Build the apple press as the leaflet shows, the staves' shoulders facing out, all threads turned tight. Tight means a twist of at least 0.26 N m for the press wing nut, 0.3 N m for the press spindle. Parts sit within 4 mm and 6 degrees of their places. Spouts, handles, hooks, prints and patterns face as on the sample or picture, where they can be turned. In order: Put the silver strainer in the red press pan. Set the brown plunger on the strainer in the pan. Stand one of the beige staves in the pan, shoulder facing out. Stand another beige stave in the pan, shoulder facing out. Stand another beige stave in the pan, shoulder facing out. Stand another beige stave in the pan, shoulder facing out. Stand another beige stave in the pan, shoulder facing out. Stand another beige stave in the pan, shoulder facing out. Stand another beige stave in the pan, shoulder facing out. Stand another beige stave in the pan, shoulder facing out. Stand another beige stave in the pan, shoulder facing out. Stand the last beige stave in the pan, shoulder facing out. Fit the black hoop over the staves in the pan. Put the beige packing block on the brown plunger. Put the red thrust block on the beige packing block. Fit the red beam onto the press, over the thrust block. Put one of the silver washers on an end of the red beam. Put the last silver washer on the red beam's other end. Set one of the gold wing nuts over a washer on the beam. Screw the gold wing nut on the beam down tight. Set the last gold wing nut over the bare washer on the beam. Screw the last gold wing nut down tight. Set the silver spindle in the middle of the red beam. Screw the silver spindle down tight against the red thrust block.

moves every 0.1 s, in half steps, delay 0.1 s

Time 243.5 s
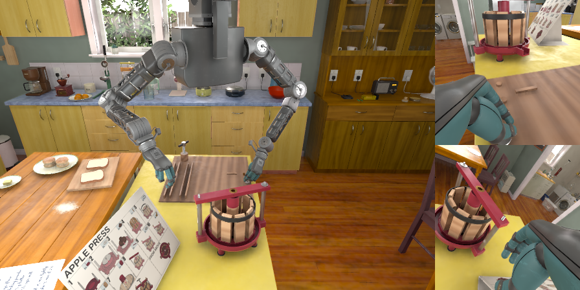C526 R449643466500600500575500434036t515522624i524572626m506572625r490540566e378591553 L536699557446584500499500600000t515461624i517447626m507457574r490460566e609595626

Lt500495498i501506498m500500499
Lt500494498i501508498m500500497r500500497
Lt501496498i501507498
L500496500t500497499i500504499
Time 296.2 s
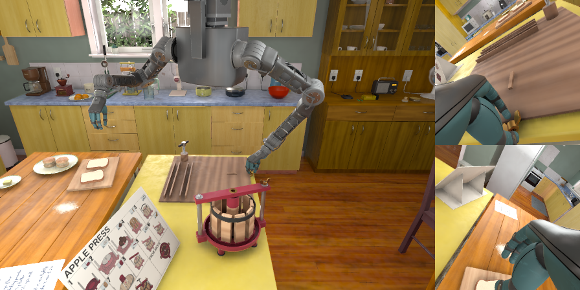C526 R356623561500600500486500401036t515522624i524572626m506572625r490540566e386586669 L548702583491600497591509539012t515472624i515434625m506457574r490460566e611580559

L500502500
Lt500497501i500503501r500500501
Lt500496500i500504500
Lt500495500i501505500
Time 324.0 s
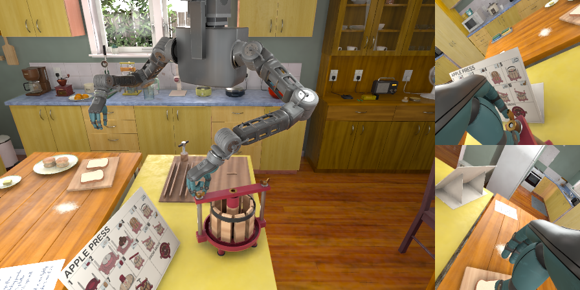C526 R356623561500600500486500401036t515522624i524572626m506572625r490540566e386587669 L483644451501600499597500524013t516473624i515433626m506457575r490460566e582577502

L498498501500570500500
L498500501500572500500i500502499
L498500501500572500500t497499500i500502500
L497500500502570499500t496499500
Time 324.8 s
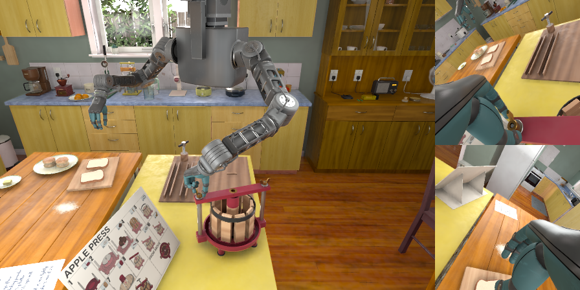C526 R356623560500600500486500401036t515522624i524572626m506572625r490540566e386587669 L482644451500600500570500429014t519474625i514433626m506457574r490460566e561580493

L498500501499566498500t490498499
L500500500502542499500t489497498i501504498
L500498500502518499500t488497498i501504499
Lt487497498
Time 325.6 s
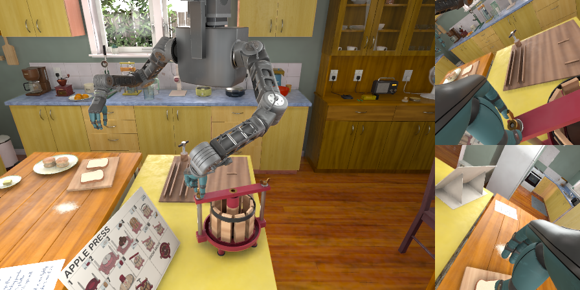C526 R356623561500600500486500401036t515522624i524572626m506572625r490540566e386587669 L482644451501600500550500413012t519472624i515434625m506456573r490460565e550578490

L502498499498448501500m500500497r500500497
L500500500500466500500t497494499i501506499m500500497r500500497
L500500500t498497500i500502500m500500497r500500497
Lt498500500i500501500m500500497r500500497
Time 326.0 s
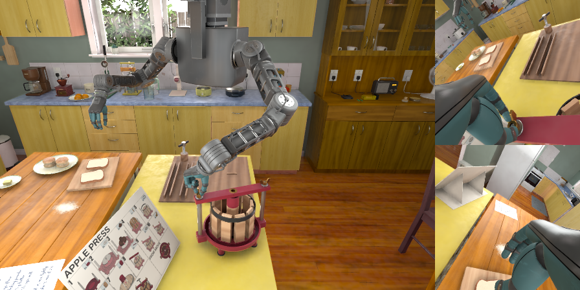C526 R356623561500600500486500401036t515522624i524572626m506572625r490540566e386587669 L482644451501600500574499433003t517466623i516440624m506457569r490460561e560579493

Lr500499498
L500500500t498500500i500499500r500499500
L500496500t498501500m500500502r500499502
L500490500m500500502r500500502
L500476500t499500500i500501500m500500501r500501500
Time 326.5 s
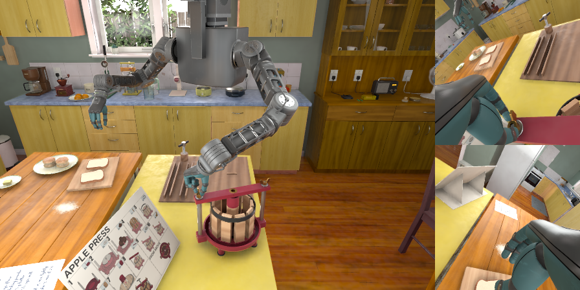C526 R356623561500600500486500401036t515522624i524572626m506572625r490540566e386587669 L482643451501600500574499432005t517467623i516439625m506456567r490459560e560579493

L501466502t501500500i500501500m500500499r500500498
L501470502t501503500i500497500r500500499
L501480502t500507500i500493500m500500502r500500503e507488496
L500490500t498507501i499493501m500500505r500501505e505490496
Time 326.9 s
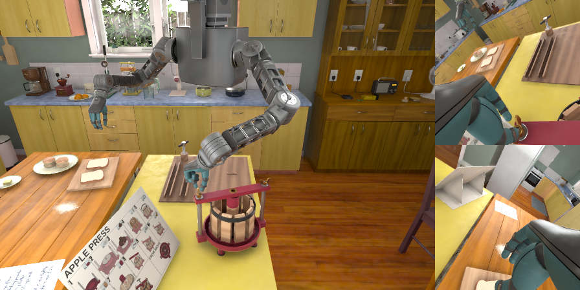C526 R356623560500600500486500401036t515522624i524572626m506572625r490540566e386587669 L482638452501600500574499432006t517469623i516438625m507457567r490459559e562578492

Li499495501m500500505r500500505
Lt499503501m500500502r500500503
L500500500i500499500m500500502r500500502
Li500499500
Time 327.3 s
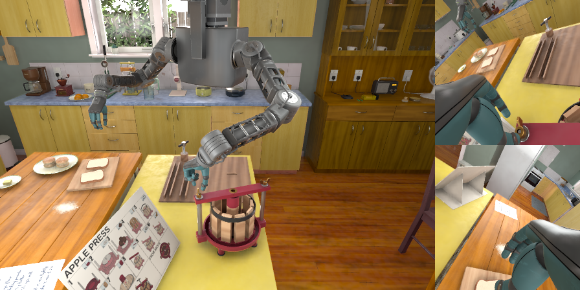C526 R356623561500600500486500401036t515522624i524572626m506572625r490540566e386587669 L482636452501600500573499432018t515476625i515431626m507457572r490460565e562576492

Lt500504501i500494501m499500506
Lt499514502i500483502m498495524
Lt500526500i503474500m498472544
Lt500529498i507473498m501448543
Lt500522496m502448525
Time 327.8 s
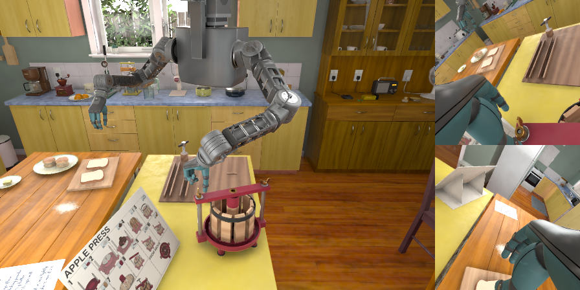C526 R356623561500600500486500401036t515522624i524572626m506572625r490540566e386587669 L482636452501600500573499432044t515491626i517412627m505451601r490460566e562576492

Li505491498m501465506
Lt500504499m500483500
hold
Lm500497500
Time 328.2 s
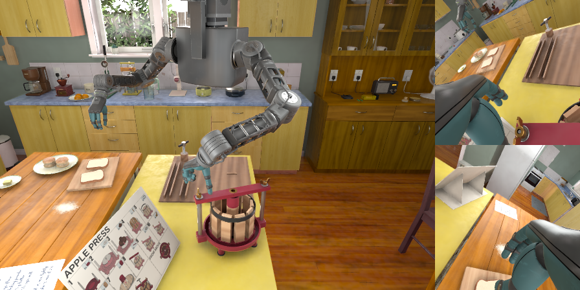C526 R356623561500600500486500401036t515522624i524572626m506572625r490540566e386587669 L482636452501600500573499432096t515512623i523394624m506397625r490460566e562576492

L500500503
L497502515
L491506533t500495501i500505501m500506500
L486512564500498500500t500489501i500512501m500512500
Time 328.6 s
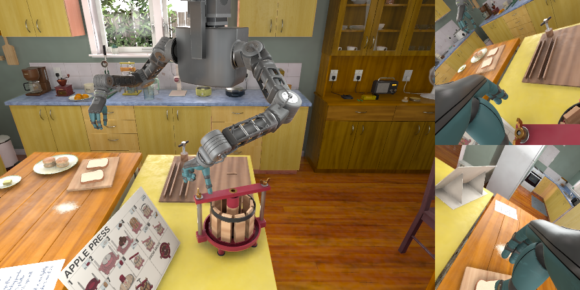C526 R356623560500600500486500401036t515522624i524572626m506572625r490540566e386587669 L482636453501600500573499432096t515512623i524394624m506394625r490460566e563577492

L479518593t500486501i500514501m500512500
L475524616501496502500t500487500i500512500m500512500
L472524628501496502500t500488500i500511500m500512500
L472524631500496500500t500487500i500511500m500512500
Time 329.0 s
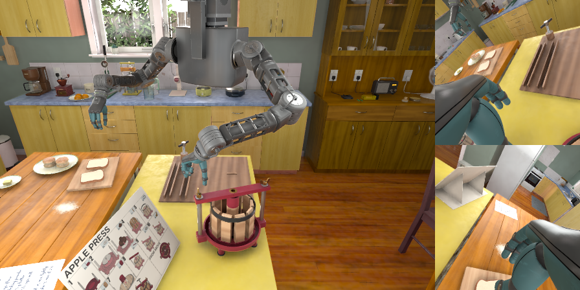C526 R356623561500600500486500401036t515522624i524572626m506572625r490540566e386587669 L478640471501600500575499434074t515497624i524409626m506408625r490460566e570579496

L471524629t500488500i500511500m500512500e518512519
L471524629501498502500t500497500i500501500m500501500
L472524628501496502500t500493499i500502499m500503499r500500498
L473524630t500502500i500501500m500501500r500500501
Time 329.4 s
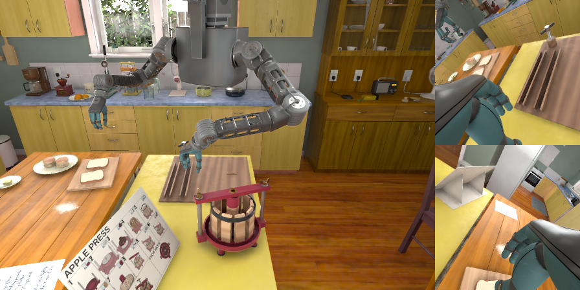C526 R356622560500600500486500401036t515522624i524572626m506572625r490540566e386586669 L472645499501600499576499435048t515484624i524421626m506421625r490460566e574583501

L472524628500496500500t500497500i500504500m500504500r500499500
L472524631500496500500t500499500i500503500m500503500r500500501
L472524634t500496500i500501500m500501500
L470524632501498502500t500501500
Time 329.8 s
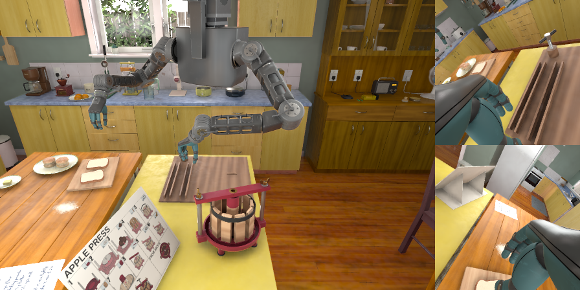C526 R356623560500600500486500401036t515522624i524572626m506572625r490540566e386586669 L466650527501600499578499438044t515482624i524424625m506423625r490459566e572591506

L471524629500496500500t500497500i500502500m500502500
L472524628500496500500t500501500i500501500m500501500
L474524627
L474524627500496500500
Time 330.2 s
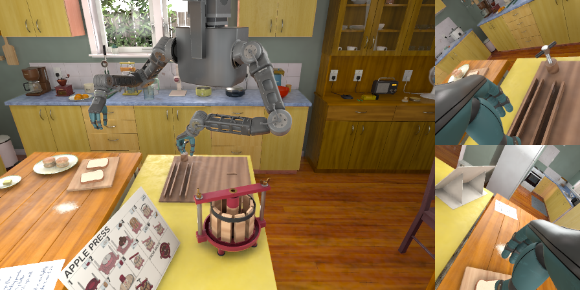C526 R356623561500600500486500401036t515522624i524572626m506572625r490540566e386586669 L460655556501600500580499440040t515480624i524425625m506425625r490460566e564603515

L472524628
L472524628498496501500
L472524628
L473524630501498502500
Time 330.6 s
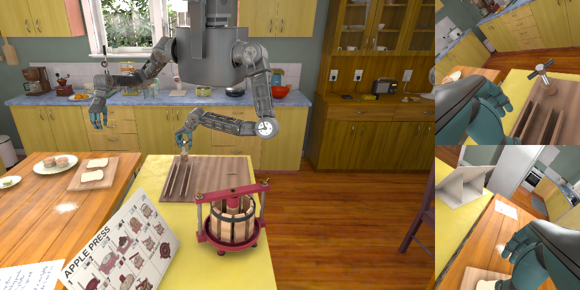C526 R356622561500600500486500401036t515522624i524572626m506572625r490540566e386586669 L454660583501600500582499442042t515482624i524425625m506425625r490460566e554614531

L472524631501496502500
L475522623
L478518607500498500500
L484514574500498500500
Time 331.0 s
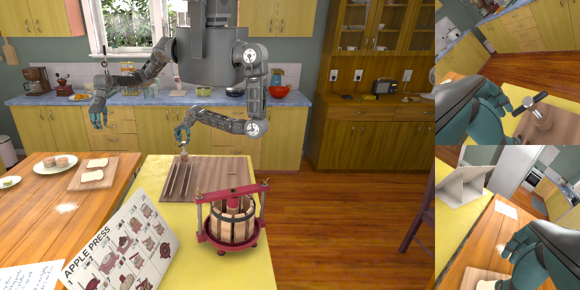C526 R356623561500600500486500401036t515522624i524572626m506572625r490540566e386586669 L448665611500600500583500444042t515482624i524425625m506425625r490460566e545620550

L491510545
L497504521
hold
hold
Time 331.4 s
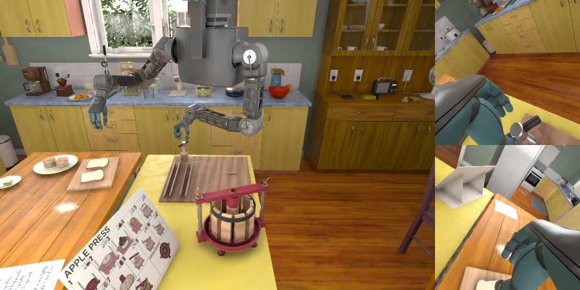C526 R356623561500600500486500401036t515522624i524572626m506572625r490540566e386586669 L445667622501600500583499445042t515482624i524425625m506425625r490460566e541621559

hold
hold
L502508499
L503518497500500503500
L505528496
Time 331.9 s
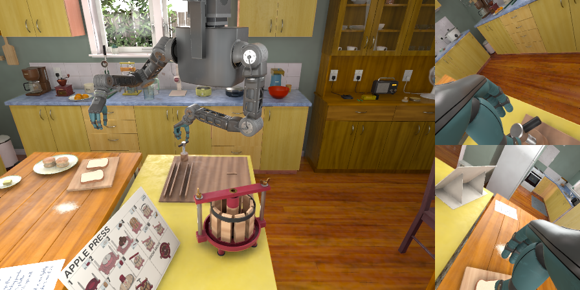C526 R356623561500600500486500401036t515522624i524572626m506572625r490540566e386586669 L445668622500600500583500445042t515482624i524425625m506425625r490460566e541621559

L505532496
L502526499
L500516500
L500506500
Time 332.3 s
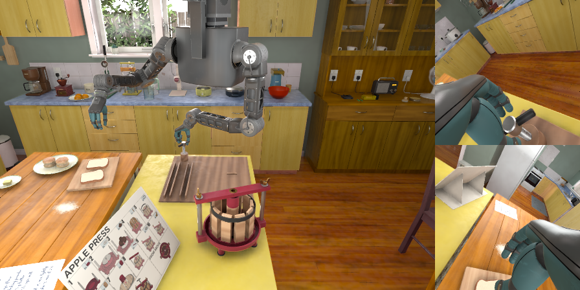C526 R356623561500600500486500401036t515522624i524572626m506572625r490540566e386587669 L446674622499600500583500445042t515482624i524425625m506425625r490460566e542621559

hold
hold
Lt500496500i500505500m500505500
hold
Lt500496500i500505500m500505500
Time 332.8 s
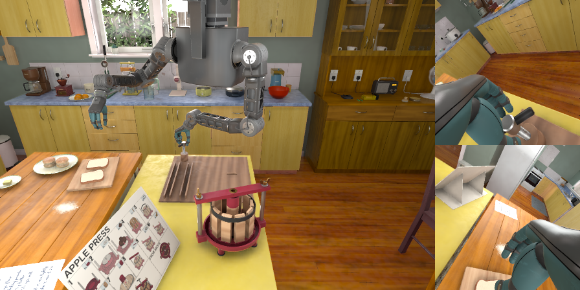C526 R356623561500600500486500401036t515522624i524572626m506572625r490540566e386587669 L446675622499600500583501445038t515480624i524427625m506427625r490460566e542621559

Lt500496500i500505500m500505500
Lt500496500i500505500m500505500
Lt500496500i500505500m500505500
Lt500496500i500505500m500505500
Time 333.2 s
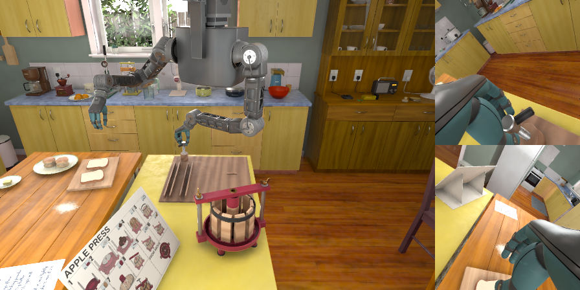C526 R356623561500600500486500401036t515522624i524572626m506572625r490540566e386586669 L446675622499600500583501445026t515475624i524434625m506434625r490460566e542621559

Lt500496500i500505500m500505500
Lt500496500i500505500m500505500
Lt500499500i500501500m500501500
Lt501485496i499506498m500505497r500500499
Lt503472490i498512495m500511494r500500497
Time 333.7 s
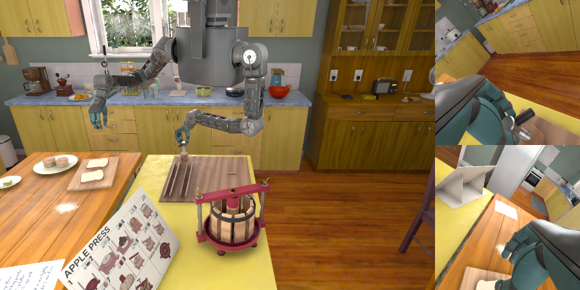C526 R356623561500600500486500401036t515522624i524572626m506572625r490540566e386586669 L446675622499600500583501445021t515474625i524438626m506438626r490460566e542621559

Lt504465485i497517493m499515492
Lr500500497
L500496500i497518493m499517492r500500497
L500490500
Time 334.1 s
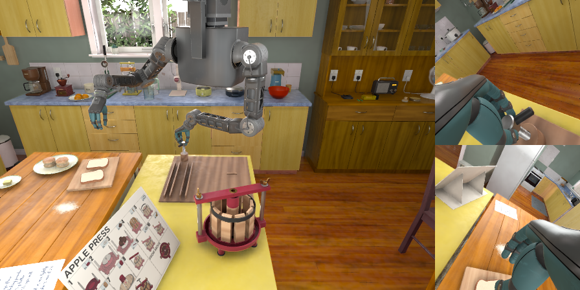C526 R356623561500600500486500401036t515522624i524572626m506572625r490540566e386587669 L446675622499600500583500445017t515470624i524438625m505438625r490460563e542621559

L500476500r500500497
L500460500
L500448500r500499497
L500442500
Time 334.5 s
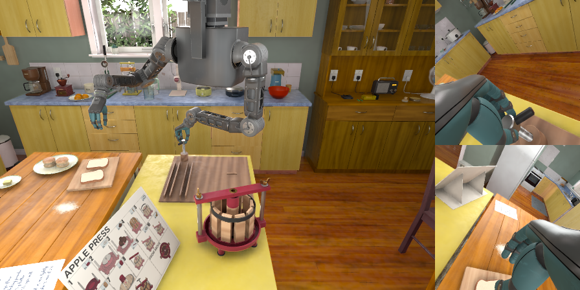C526 R356623561500600500486500401036t515522624i524572626m506572625r490540566e386587669 L446670621499600500583501445016t515470624i524439625m506438625r490460559e543621559

L504444489
L511452473500498500500r500499499
L522464445500494500500
L534474419500490500500
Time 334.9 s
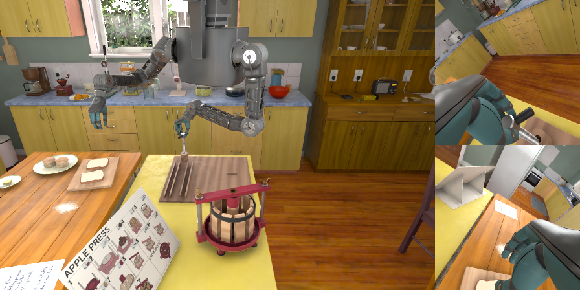C526 R356623561500600500486500401036t515522624i524572626m506572625r490540566e386586669 L447659619499600500584501445016t515470624i524439625m506438625r490458557e544621557

L543478399500486500500r500499499
L546474390500486497500
L545470389499486498500e564472430
L545468389500486500500
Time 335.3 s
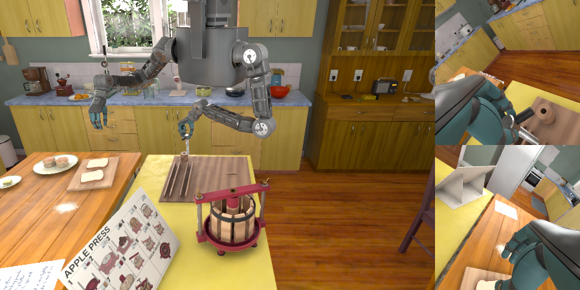C526 R356623561500600500486500401036t515522624i524572626m506572625r490540566e386587669 L456653599499600500588501453016t515470624i524439625m506438625r490457556e557618546

L546468388500486500500
L547466385499486498500
L547466385499486498500
L548468386500486500500
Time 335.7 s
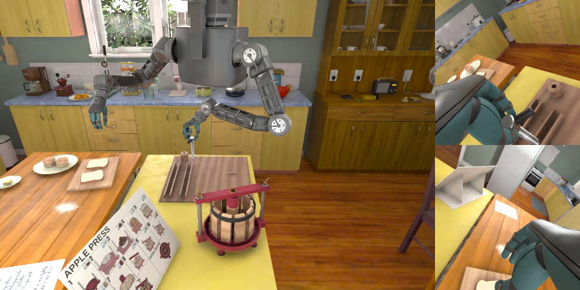C526 R356623561500600500486500401036t515522624i524572626m506572625r490540566e386587669 L466647574499600500593501463016t515470624i524439625m506438625r490457556e572609531

L546470388500486500500
L545470389500486500500
L545468389499486498500
L548468389499486498500
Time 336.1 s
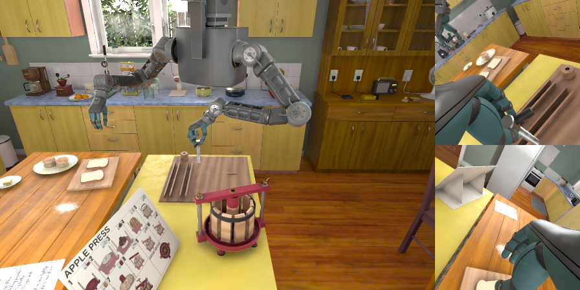C526 R356623561500600500486500401036t515522624i524572626m506572625r490540566e386587669 L476640550499600500596501472016t515470624i524439625m506438625r490457556e587592520

L546468388500484500500
L548468383500484500500
L548468383500486500500
L548468386500486500500
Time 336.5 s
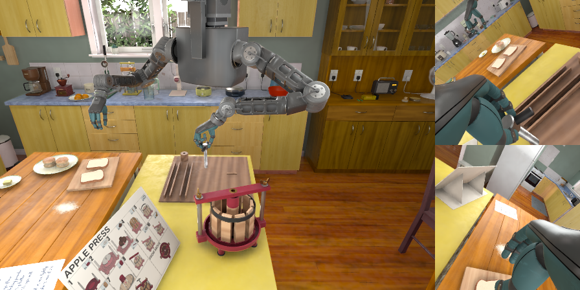C526 R356623561500600500486500401036t515522624i524572626m506572625r490540566e386587669 L486633526500600500599500483016t515470624i524439625m506438625r490457556e599571514

L548468389500486500500
L546468390499486498500
L546462390499486498500
L545454392500486500500
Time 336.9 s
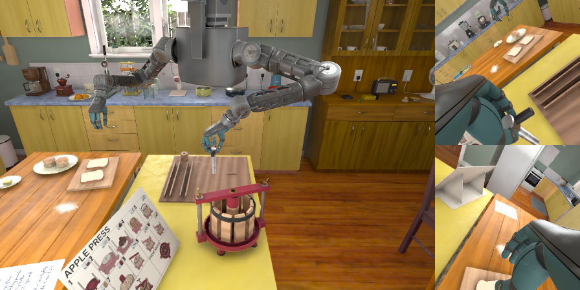C526 R356623561500600500486500401036t515522624i524572626m506572625r490540566e386587669 L497627502500600500600500493016t515470624i524439625m506438625r490457556e605553514

L543446399500486500500
L538442408500488500500
L536444415500488500500
L537454417500490500500
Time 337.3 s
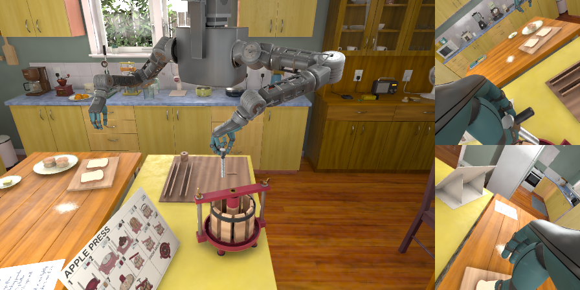C526 R356623561500600500486500401036t515522624i524572626m506572625r490540566e386587669 L506616480500600500600500503016t515470624i524439625m506438625r490457556e608544516

L533478425500490500500
L525506440500492500500
L516524460
L509526479499498498500
